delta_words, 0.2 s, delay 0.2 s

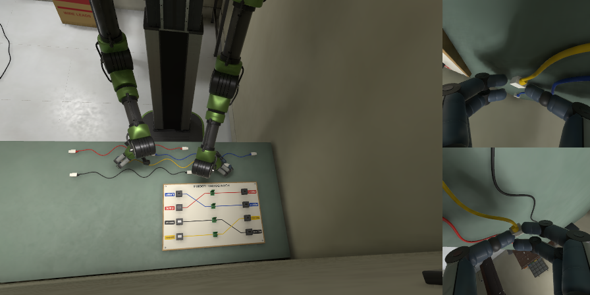R -248 1105 418, -63 75 -19, -29 -45 -84, 2, tips 0 -11 130, 12 15 131, -12 2 127. L 241 1153 448, 74 67 10, -38 28 88, 23, tips 0 20 129, 12 -20 131, -12 -20 131. Base. Camera 1162, 16 89 42, 98 -18 0

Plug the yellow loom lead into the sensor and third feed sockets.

R right 0 close 2t500505498i500487493m500500500 L left 1 down 1 away 5 open 2t500502501i500500500m500500500 B500500500
